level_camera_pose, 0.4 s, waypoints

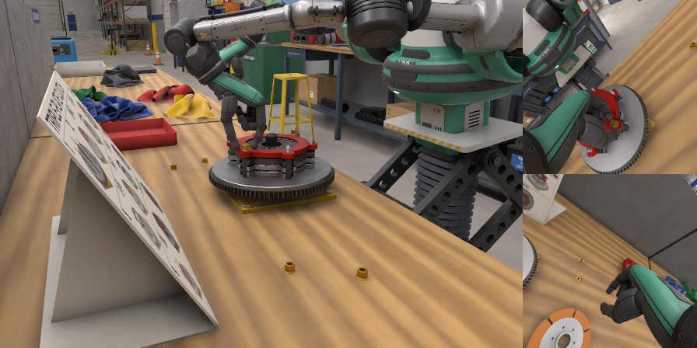R -92 181 1161, 1 100 0, -98 1 -21, 10, tips 15 29 125, 15 64 125, 7 44 75, -10 40 67, -22 39 60. L -33 222 830, -1 100 0, -99 -1 -15, 8, tips 15 -30 125, 15 -64 125, 6 -43 74, -10 -41 66, -21 -39 59. Base. Camera 342, 0 32 95, 100 1 0
R477545540501600500402501479010t500500500i500500500m500500500r500500500l500500500 L492555458499600500401499485008t500500500i500500500m500500500r500500500l500500500 B500500500

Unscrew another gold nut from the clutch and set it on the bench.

Rl501500500 L492555457499600499400499491008t500499499i501501500 B501500500
